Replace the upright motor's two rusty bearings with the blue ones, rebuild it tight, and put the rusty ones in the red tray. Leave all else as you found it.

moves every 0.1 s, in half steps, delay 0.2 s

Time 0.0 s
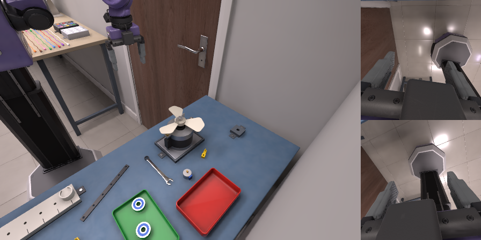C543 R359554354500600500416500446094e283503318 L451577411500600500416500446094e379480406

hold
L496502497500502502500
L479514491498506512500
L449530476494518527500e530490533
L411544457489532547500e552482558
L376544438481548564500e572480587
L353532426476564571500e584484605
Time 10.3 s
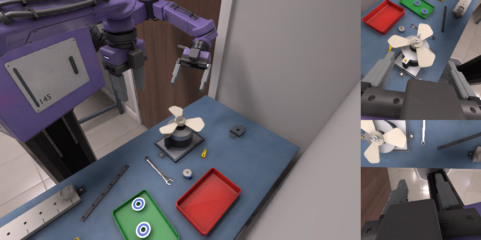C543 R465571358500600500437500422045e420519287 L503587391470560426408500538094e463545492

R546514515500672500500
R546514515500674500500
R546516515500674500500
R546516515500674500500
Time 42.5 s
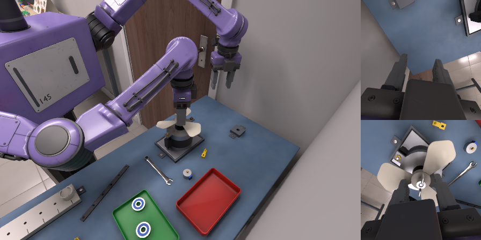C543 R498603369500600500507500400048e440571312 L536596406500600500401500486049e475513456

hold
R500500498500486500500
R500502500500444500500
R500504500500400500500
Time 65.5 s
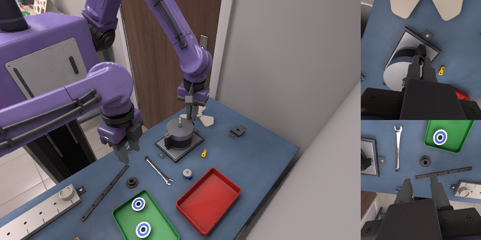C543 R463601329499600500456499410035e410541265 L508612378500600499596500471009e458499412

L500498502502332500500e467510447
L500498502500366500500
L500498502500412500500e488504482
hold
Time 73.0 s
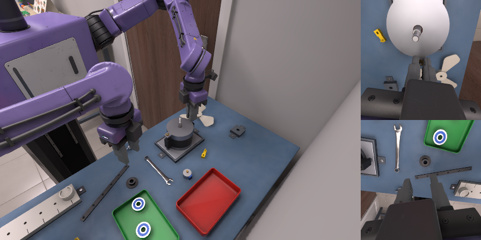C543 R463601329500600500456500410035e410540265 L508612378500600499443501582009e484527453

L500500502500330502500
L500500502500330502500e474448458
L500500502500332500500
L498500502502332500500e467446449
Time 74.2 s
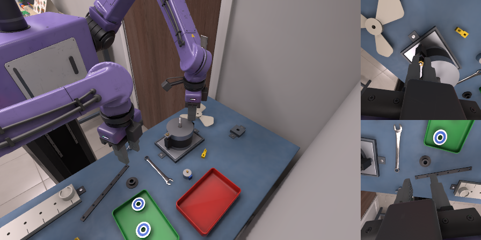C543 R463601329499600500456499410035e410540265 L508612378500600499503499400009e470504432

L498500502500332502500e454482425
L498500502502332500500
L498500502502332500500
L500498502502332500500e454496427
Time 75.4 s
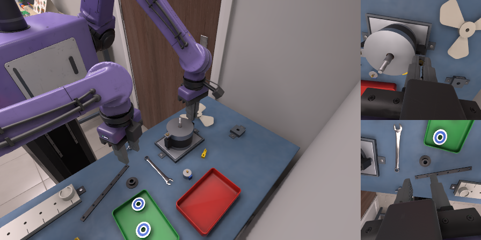C543 R463601329500600500456499410035e410540265 L508611379500600500574500567009e451499403

hold
R505500507500534498486 L498486500
R510500514500570498500 L504474499500502500500
R517500523500614500500 L530474488500518500500
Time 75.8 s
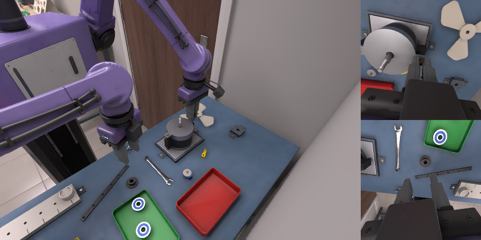C543 R463601329500600500455500410029e410541265 L508611379500600500572500569009e450499402

R522500527500642500500e530522516 L564488475500536500500
R526502532500660500500e537532522 L603520458500558500500
R529502535500670500500 L633550446500574500500
R529504535500674500500 L648580443500584500500
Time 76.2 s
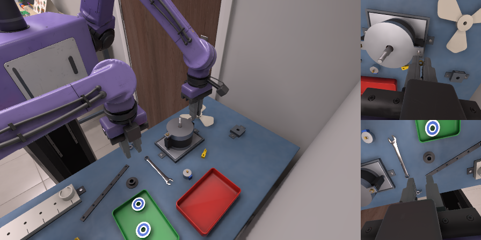C543 R465601332500600500416500446021e412542266 L513607377500600500579500562009e451499403

R530502533500676500500 L645600444498588498500
R525502534500676500500 L624612455498582498500
R525502534500676500500 L594614465498572498500
R525502534500676498500e532538529 L560600478498552498500
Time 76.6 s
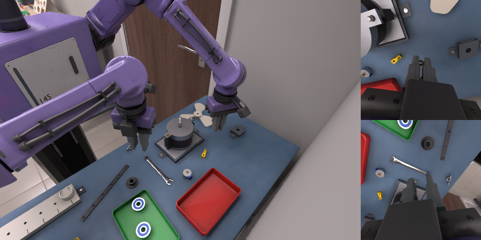C543 R470601337500600500404500529021e418547270 L533618368499600500597501525009e469514402

R525502534500676498500e532542531 L532578488
R525504534500676498500e534548533 L513548496
R525502534500676500500
R525504534500676500500
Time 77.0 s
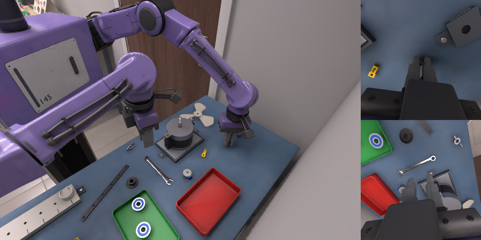C543 R474602342500600500463500593021e423552274 L543632365499600500600500499009e480533401

R525506534500674500500
R527508534500674500500 L500502500
R527506534500676500500
R527508534500676500500
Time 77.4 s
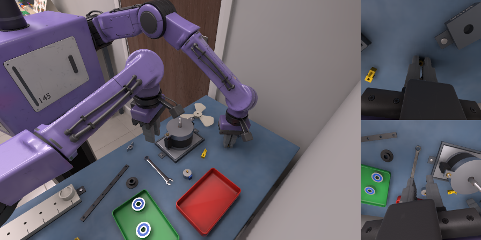C543 R478602347500600500548500588021e427558279 L543634365500600499600500498009e481535400

R525508534500676500500
R525510534500676500500
R526512532500676500500
R526514532500676500500
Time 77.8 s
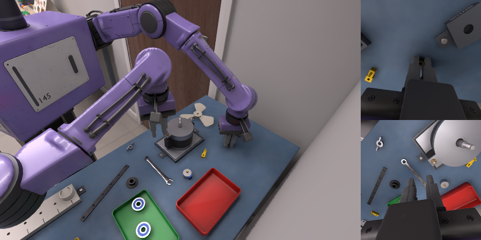C543 R482603352500600500598500518021e431564285 L543634365500600499600500498009e481535400

R524518532500674500500e513558552
R520522527500670500500
R515528522500656500500
R510538514500616500500
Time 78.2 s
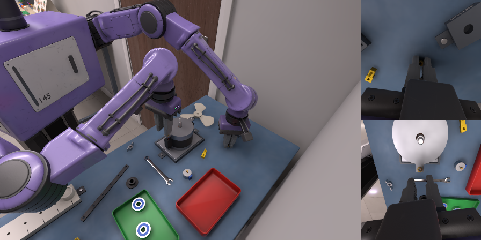C543 R485605356500600500576500435021e434571293 L543634365500600499600500498009e481535400

R505544507500570500500
R502538502
hold
hold
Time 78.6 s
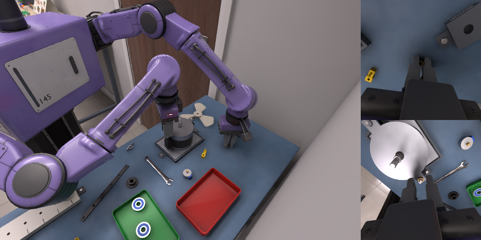C543 R487611359500600500527500404021e434580298 L543634365500600499600500498009e481536400

hold
hold
R500500500500500500479 L500502500500500500512
hold
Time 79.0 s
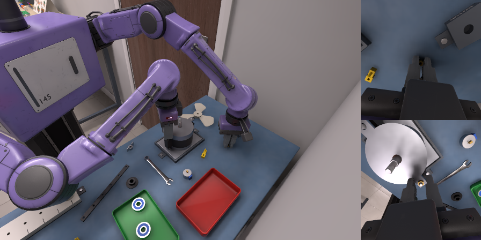C543 R487613359500600500524500403021e433582299 L543634365500600499600500498009e481536400

hold
hold
R500500500500492500500 L500496500
R500500500500454500500 L500484500
R500500500500408500500 L500468502500508500500
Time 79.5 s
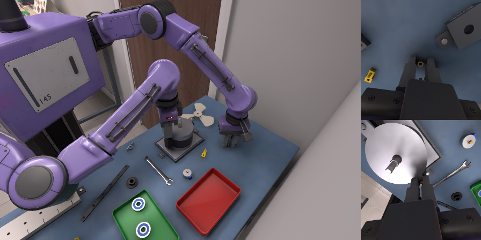C543 R487613359500600500524500403009e433582299 L543634365500600499600500498021e481536400

R500500500500368500500 L498440516500544500500
R502500500500348500500 L497414536500588500500e497432552
R502500500500340498500 L497400564500628500500e498416583
R502500500500336498500 L493396588500650500500e499412607
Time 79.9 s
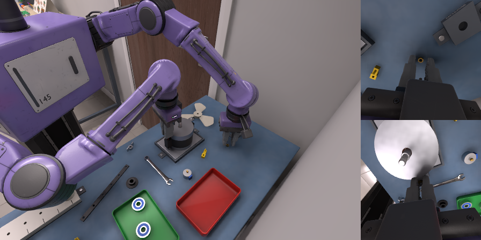C543 R487613359500600500562500422008e434579297 L543630366500600500599500489021e480533401

R502498500500334498500 L493404606500662500500e496418625
R502498500500334498500 L491412618500668500500e494428639
R502498500498336498500 L492420626500670500500e491444648
R502498500498336498500 L491426630502668500500e488460654
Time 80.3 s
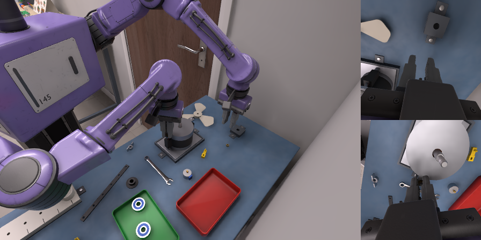C543 R487613358500600500600500493009e434573295 L542615378500600500567499425021e480521414

R502498500498336498500 L490438622502654500500e485478645
R502498502500334500500 L493450606502634500500
R502498502500334500500 L493466574502594500500
R502498502500334500500 L496482544
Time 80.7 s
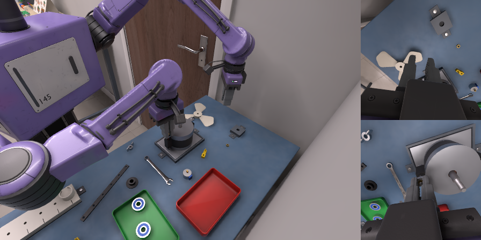C543 R487613359500600500573500569009e435567293 L541604396501600499490500401021e478513436

R502498502500334500500 L499492520
R500498502500334498500
R500498502500334498500
R500498502500334498500e500468500
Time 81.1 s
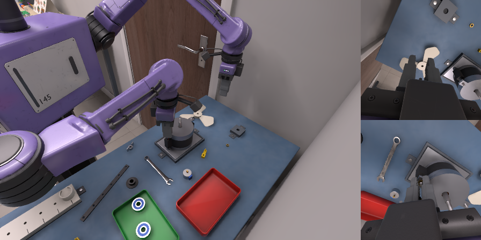C543 R487613359500600500497500600009e435560293 L540601403501600500459500409021e477513447

R500498502500336498500
R500498502500336500500
R500498502500336500500
R500498502500334500500
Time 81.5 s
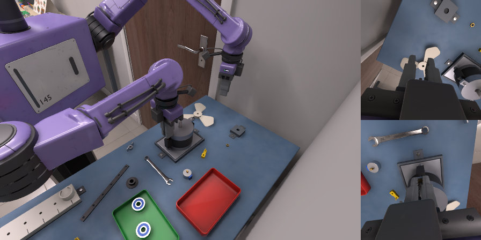C543 R487613359500600500424500565009e435555293 L541601403500600500459500409021e477513447

R500498502500334500500
R500498502500334500500
R500498500500334500500e499476504
R500498500500334500500
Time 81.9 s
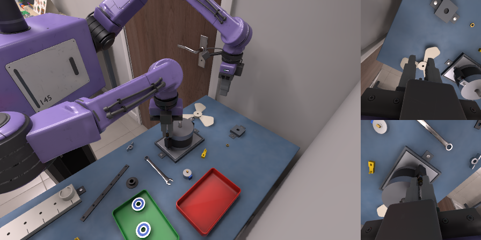C543 R487613359500600500401500487009e435551293 L541601403500600500459500409021e476513447

R500498500500334500500
R500498500500334498500
R500498500500334498500
R500498500500342498500
